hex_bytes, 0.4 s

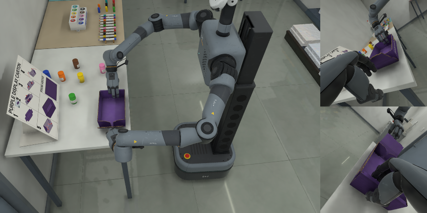R -238 1150 1081, -1 100 -8, 9 -8 -99, 24, tips 17 26 123, 25 67 124, 6 67 124, -13 40 66. L -196 1109 726, -17 94 31, 43 35 -83, 46, tips 17 -16 123, 26 -78 124, 6 -78 125, -13 -40 67. Base. Camera 1989, 1 76 65, 100 -2 0

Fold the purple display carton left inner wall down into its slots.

800800800800800800BF08008008008008008008008008008008008008B55EC896A408AF94C836800800800800800800800800800800800800800800800
